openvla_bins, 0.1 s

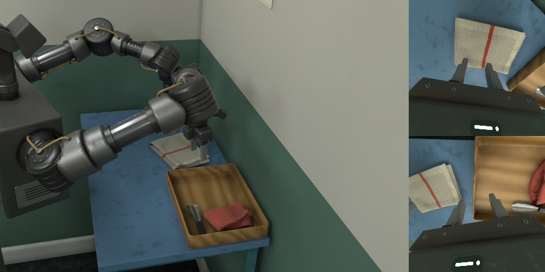R -19 52 1563, 3 78 62, 52 52 -68, 54. L -115 -35 1722, -4 84 55, 54 48 -69, 40. Base. Camera 969, 6 -86 -51

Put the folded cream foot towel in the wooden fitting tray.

123 122 145 130 126 130 126 117 118 138 130 126 131 93 128 128 128
